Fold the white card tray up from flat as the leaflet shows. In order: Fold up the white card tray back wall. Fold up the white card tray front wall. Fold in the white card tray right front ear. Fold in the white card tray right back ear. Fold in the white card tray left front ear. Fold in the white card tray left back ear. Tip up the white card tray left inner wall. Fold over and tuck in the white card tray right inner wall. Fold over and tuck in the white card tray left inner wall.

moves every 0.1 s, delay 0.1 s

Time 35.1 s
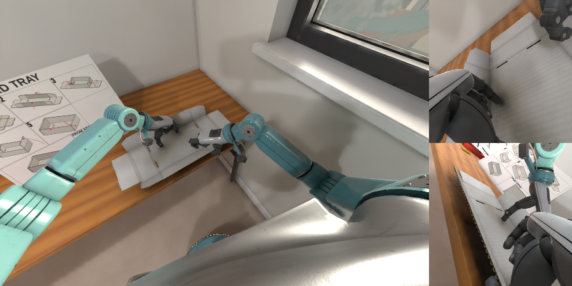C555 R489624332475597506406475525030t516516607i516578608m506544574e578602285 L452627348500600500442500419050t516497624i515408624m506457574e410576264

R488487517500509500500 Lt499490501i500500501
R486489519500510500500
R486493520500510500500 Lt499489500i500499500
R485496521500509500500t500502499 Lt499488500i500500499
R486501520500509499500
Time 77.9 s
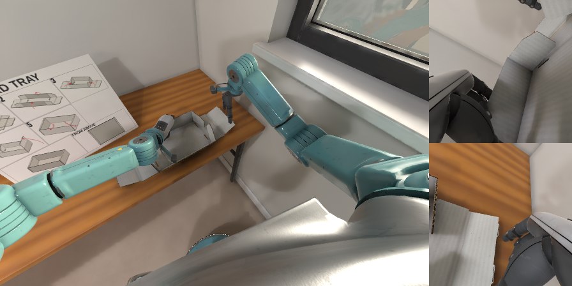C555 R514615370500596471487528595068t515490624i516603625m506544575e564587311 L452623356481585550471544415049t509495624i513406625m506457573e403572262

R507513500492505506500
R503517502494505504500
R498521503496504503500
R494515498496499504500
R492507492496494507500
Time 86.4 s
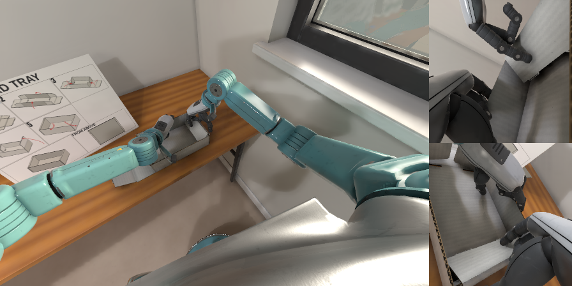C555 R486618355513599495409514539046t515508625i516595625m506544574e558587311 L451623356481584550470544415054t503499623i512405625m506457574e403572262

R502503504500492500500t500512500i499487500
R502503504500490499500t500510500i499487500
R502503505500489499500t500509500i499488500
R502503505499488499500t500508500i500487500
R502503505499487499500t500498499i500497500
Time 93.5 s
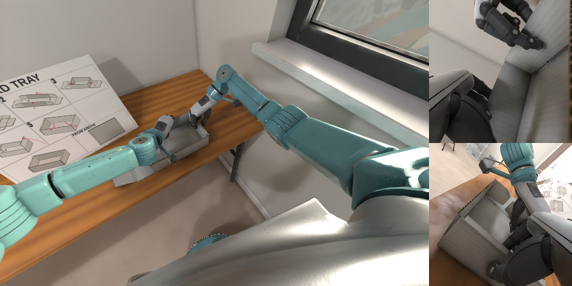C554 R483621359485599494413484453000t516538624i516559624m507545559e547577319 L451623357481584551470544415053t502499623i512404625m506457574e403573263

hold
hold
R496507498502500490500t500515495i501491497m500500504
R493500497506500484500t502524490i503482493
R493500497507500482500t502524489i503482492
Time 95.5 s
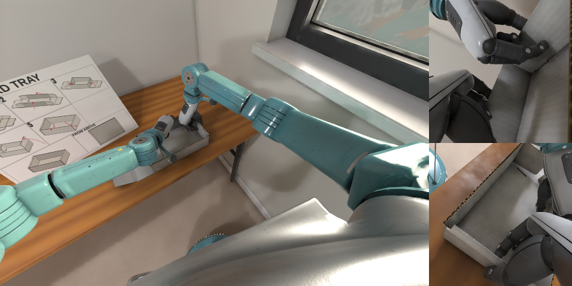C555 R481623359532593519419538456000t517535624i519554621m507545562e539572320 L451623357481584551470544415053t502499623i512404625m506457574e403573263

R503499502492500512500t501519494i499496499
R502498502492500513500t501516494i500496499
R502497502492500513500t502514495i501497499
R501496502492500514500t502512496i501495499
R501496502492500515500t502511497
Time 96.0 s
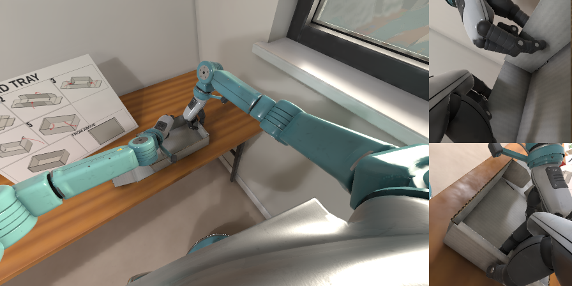C555 R483621358510599505413511452000t515537624i517557623m507545562e545574319 L451623356481584550470544415054t502499623i512404625m506457573e403572262

R501497502492500515500i501495498
R501499503492500515500t502510497
R501500503492500515500t501510497
R500500502493500513500
R500501502494500511500
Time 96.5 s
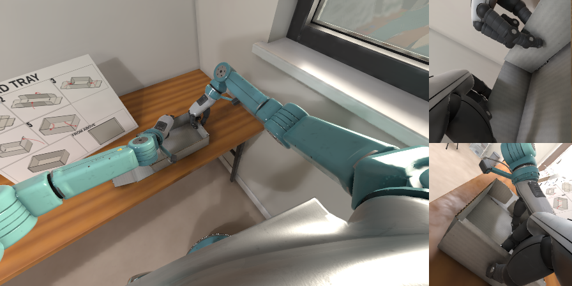C555 R483621358486599492413484453000t515537624i517557623m507545562e547576319 L451623356481584550470544415054t502499623i512404625m506457573e403572262

R499504501t501509497
R499507501
R498510501500500499500
R498512500501500496500 L500515500
R498514500502500494500 L500516500
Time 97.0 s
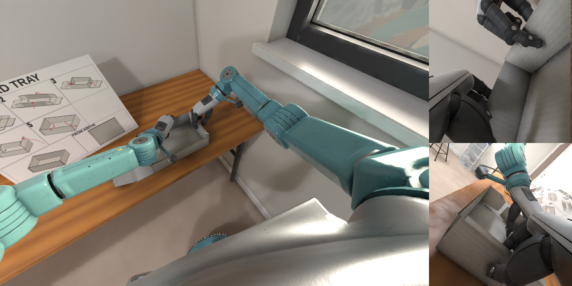C555 R483621359476596488415473454000t515538624i517558623m507545562e547576319 L451623357481584551470544415054t502499623i512404625m506457574e403573263

R498516500503500493500t501510497i500497500
R498516500503500492500
R498516500502500492500
R498516500501500494500
hold
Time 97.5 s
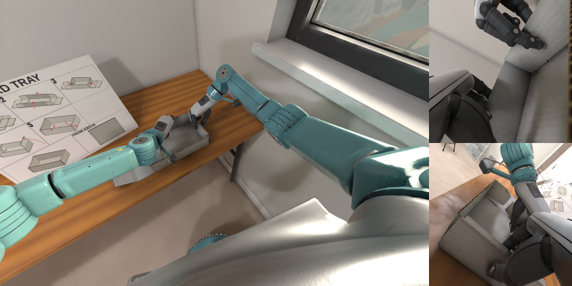C554 R483621359485599494414484452000t516538624i517558624m507545559e547576319 L451623357481584551470544415053t502499623i512404625m506457574e403573263

hold
R499513499499500495500t500509497i500498499
R498510498500501493500t500507498i500499499
R498512498500500494500t500506498i500500499m500500503
R499514499500500496500t500505498i500501500m500499504 L500517500
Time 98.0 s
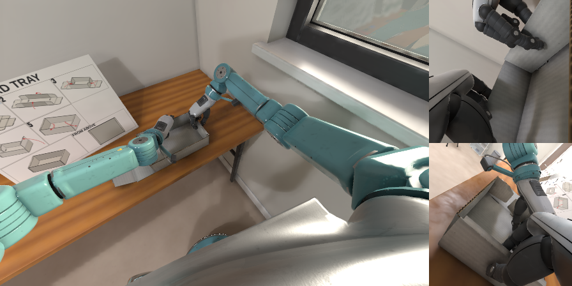C555 R483621359490599496413490453000t516538624i516559624m507545560e547576319 L451623356481584550470544415053t502499623i512404625m506457573e403572262

R499515499t500505499m500499505 L500516500
R499516499500500496500i500501501
R499517499500500495500t500505499m500499506
R499517499501500494500
R500518499500500494500m500500507
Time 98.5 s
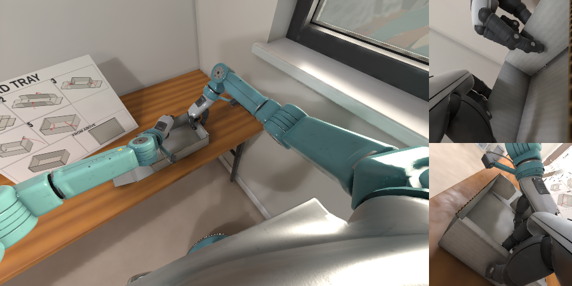C554 R482622359493600498412493452002t516536625i516562625m507544560e547576319 L451623357481584551470544415053t502498623i512404625m506457574e403573263

R500518499500500495500
hold
Rm499500507
R501517500498500497500t500506498
hold
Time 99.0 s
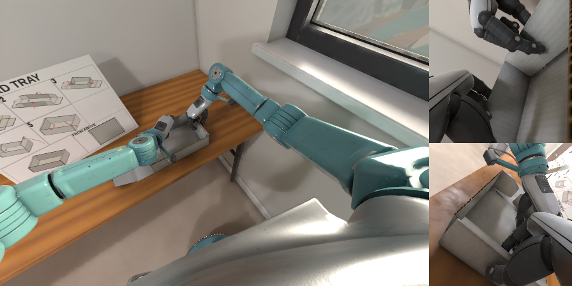C554 R482622359496600501412497452002t516536625i516562625m507544560e546576319 L451623357481584551470544415053t502498623i512404625m506457574e403573263

hold
Rm500499507
hold
hold
R502519500
R502520500t500511497i500495498m500500507
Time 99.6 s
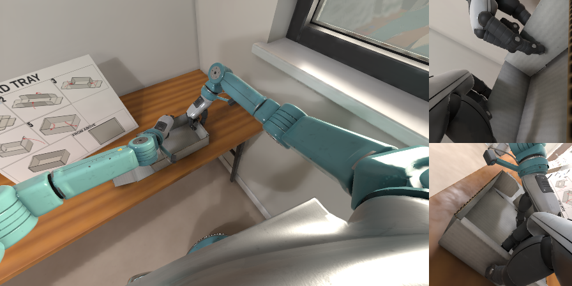C554 R482622359497600501412497452003t516535625i516562625m506544561e546576319 L451623357481584551470544415053t502498623i512404624m506457574e403573263

R502522500t501517494i501489496m500500506
R503523500t502522492i502485494m500500505
R503524500m500500504 L501517501
R503524500m500500503
R503525500i502488496
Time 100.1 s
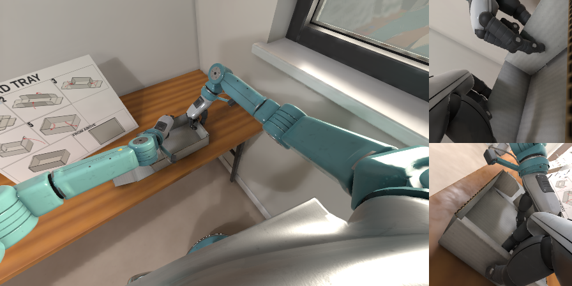C554 R482622360496600501412497452001t516536625i516558623m507545560e546576320 L451623357481584551470544415053t502498623i512404624m506457574e403573263

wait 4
R504524500t502527489i503483493
R504523501t502529488i503482492
R504522501
R504521501
R504520501
R504519501
hold
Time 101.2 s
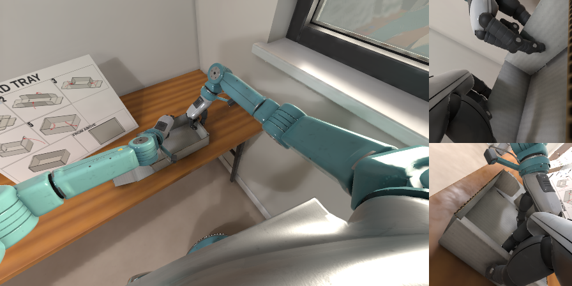C554 R482622359497600501412498452001t516536625i516558623m507546560e546576320 L451623357481584551470544415053t502498623i512404624m506457574e403573263

hold
L500517500
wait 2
R504518501
R504516501
R504515501498501497500
R503513501499501497500
R503512500499500497500
R503511500499500497500
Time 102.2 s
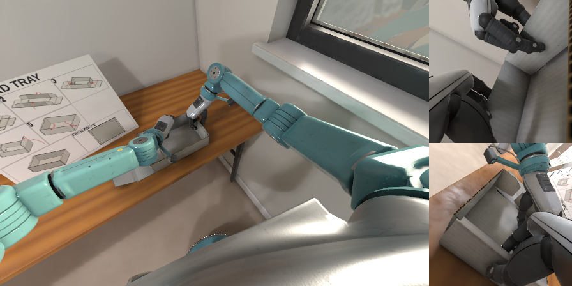C555 R482622359499600502412500452000t515537625i516558623m507546560e546576319 L451623356481584550470544415053t502498623i512403624m506457573e403573263

R502510500499500496500
R502509500500500496500
hold
R502508500499501497500
hold
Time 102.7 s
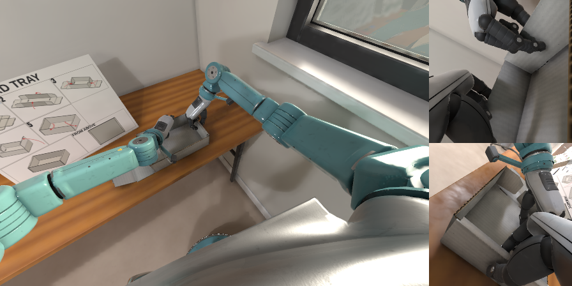C555 R483622359503600503412504452000t515538624i516557623m507546560e546575319 L451623356481584550470544415053t502498623i512404624m506457573e403572262

R502508500499500498500
hold
hold
R501508500501500495500
R500507499503500492500
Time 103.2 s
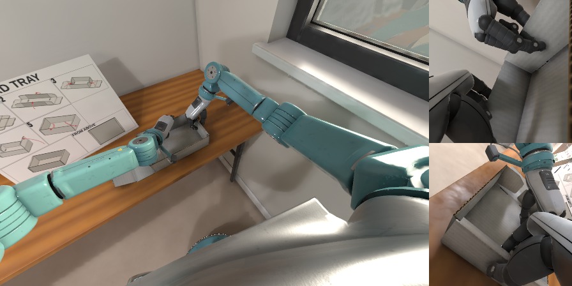C555 R483622359506600504412507452000t515539624i516558623m507546560e545575319 L451623356481584550470544415053t502498623i512404624m506457573e403573262

R500507499503500491500
R499507499503500491500
hold
R500506500500500497500 L500516500
R501506500
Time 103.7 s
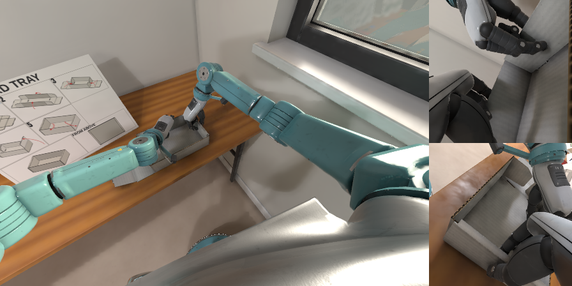C555 R483622359516598509414518453000t515539624i516557623m507545561e544574319 L451623356481584550470544415053t502498623i512404624m506457573e403572262

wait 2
R501509500t503521491i502488495m500500501
R501511500499500500500t503517493i501491497
R502514500498500501500t503515494i501494498
R502517500498500501500t503514495i501496499
R502519501498500501500t501513495
R503520501t501512496i500498500
